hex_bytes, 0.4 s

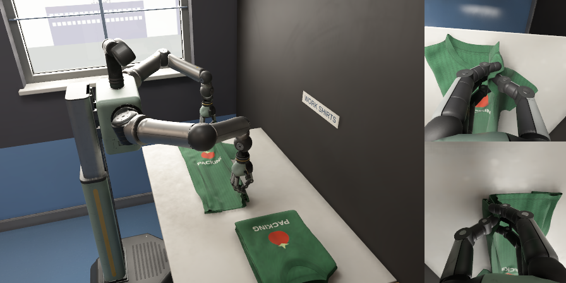R 109 982 1300, 0 100 -1, -96 -1 -27, 1, tips 0 -4 141, 23 -2 141, 0 15 147, -23 3 143. L -47 978 1887, 0 100 0, 96 0 26, 0, tips 0 2 142, 23 1 142, 0 -15 148, -23 -3 144. Base. Camera 1874, -1 49 87, 100 2 0

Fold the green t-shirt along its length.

8009486B9800800800FFF80080080080080080080080080080080080080567166C81D80B804FFF800800800800800800800800800800800800800800800
